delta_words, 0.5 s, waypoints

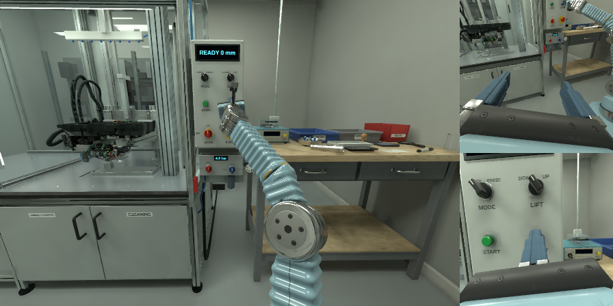R 2 -43 722, -4 -34 94, 99 -13 0, 0. L -499 231 -40, 27 7 96, 93 26 -27, 94. Camera 1114, 0 24 97, 100 0 0

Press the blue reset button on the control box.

R away 11 tipnear 1 L near 1 tipaway 0
